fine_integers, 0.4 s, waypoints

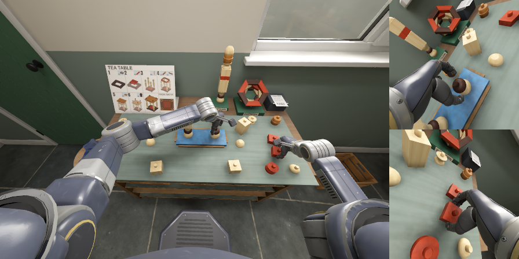R 446 -415 48, 0 -1 -100, 95 -30 0, 46, tips 15 16 124, 24 77 125, 7 77 125, -10 41 61, -21 40 55. L 544 -99 105, -3 0 -100, -87 50 2, 62, tips 15 -8 124, 24 -85 125, 6 -86 125, -10 -41 63, -22 -40 57. Base. Camera 109 0 636, 62 2 -78, 3 -100 0
44556,-41511,4774,25283,18610,-90,4631,1479,1555,12440,2376,7663,12519,652,7709,12497,-962,4052,6089,-2072,3972,5515,54365,-9945,10518,15585,-27006,-162,6228,1503,-824,12446,2390,-8549,12534,600,-8554,12519,-1029,-4125,6273,-2166,-3993,5654,0,0,0

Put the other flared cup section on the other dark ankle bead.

45857,-35449,10908,24891,19129,-54,3147,1646,4223,11837,2247,6226,12238,608,6444,12132,-959,4143,5730,-2096,4046,5260,48523,-9029,15303,16560,-26418,-166,6569,1538,-635,12442,2388,-8731,12526,580,-8745,12515,-1030,-4126,6558,-2092,-3973,5894,-3,0,-1
